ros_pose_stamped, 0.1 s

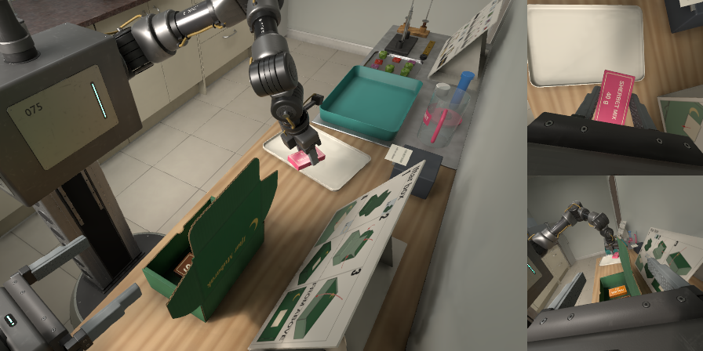R 535 -231 314, 12 99 -8, 99 -12 1, 110. L 579 338 111, 17 32 -93, 88 -47 0, 51. Base. Camera 843 -318 724, -37 60 -71, 85 52 0
right_pose: {position: {x: 0.5352, y: -0.2306, z: 0.3141}, orientation: {x: -0.546, y: -0.490, z: -0.510, w: 0.449}}
right_gripper: {position: 0.1100}
left_pose: {position: {x: 0.5788, y: 0.3375, z: 0.1114}, orientation: {x: -0.842, y: -0.507, z: -0.160, w: 0.095}}
left_gripper: {position: 0.0511}
base: {forward: 0.0000, left: 0.0000, turn_left: 0.000}

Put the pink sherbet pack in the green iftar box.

right_pose: {position: {x: 0.5353, y: -0.2309, z: 0.3138}, orientation: {x: -0.546, y: -0.490, z: -0.510, w: 0.449}}
left_pose: {position: {x: 0.5498, y: 0.2829, z: 0.1133}, orientation: {x: -0.874, y: -0.451, z: -0.162, w: 0.083}}
left_gripper: {position: 0.0411}
base: {forward: -0.0001, left: 0.0000, turn_left: 0.001}
